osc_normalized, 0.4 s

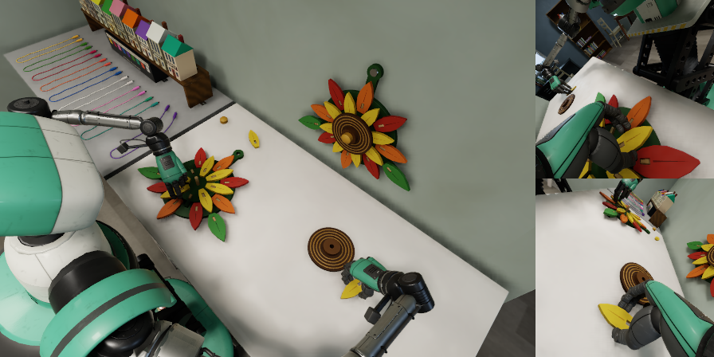R 521 -423 15, -1 0 -100, 18 98 0, 33, tips 15 19 125, 24 67 126, 6 68 125, -10 40 66, -21 39 60. L 345 182 41, 0 -1 -100, 27 96 -1, 36, tips 14 -18 124, 24 -69 126, 7 -69 125, -10 -43 56, -22 -42 51. Base. Camera 164 -449 855, 43 44 -79, 71 -70 0

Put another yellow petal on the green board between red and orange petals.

[-0.002, 0.029, 0.245, 0.009, -0.006, 0.028, 0.65, 0.006, 0.065, -0.015, -0.003, -0.042, -0.008, 0.001, -0.041, -0.002, 0.000, 0.000, -0.030, 0.006, 0.007, -0.030, 0.023, -0.006, 0.184, 0.000, 0.001, 0.056, 0.05, 0.005, 0.006, 0.000, 0.000, -0.040, 0.000, 0.000, -0.034, 0.001, 0.002, 0.010, 0.049, 0.005, 0.020, 0.040, 0.000, 0.000, 0.000]
